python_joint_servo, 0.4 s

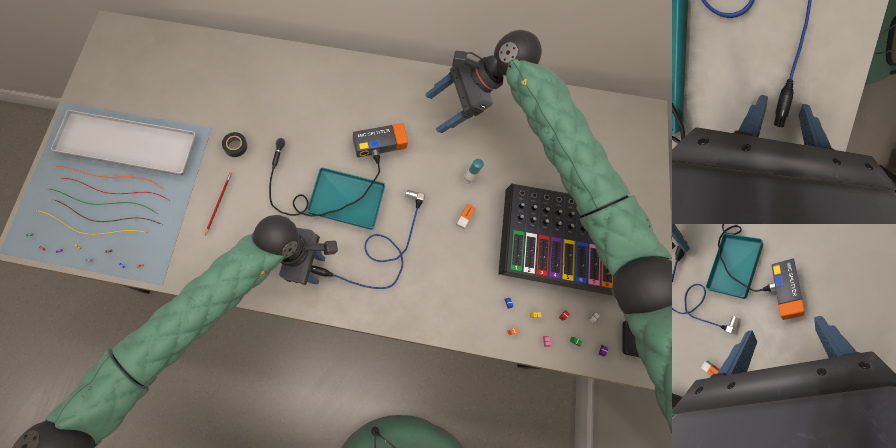R joints 59 10 -43 51 -102 87 -77, 992 -4 922, -13 60 -79, 98 20 0, 82. L joints 35 55 -56 108 -104 76 -63, 647 275 804, -9 -33 -94, -97 26 0, 46. Torso joints 775. Camera 423 225 1843, 31 0 -95, 0 -100 0
right.servo_j([1.023, 0.181, -0.752, 0.888, -1.780, 1.517, -1.335])
right.gripper.move(0.082)
left.servo_j([0.615, 0.960, -0.972, 1.882, -1.810, 1.327, -1.103])
left.gripper.move(0.046)
torso.move(0.775)

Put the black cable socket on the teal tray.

left.servo_j([0.609, 0.951, -0.979, 1.872, -1.821, 1.319, -1.103])
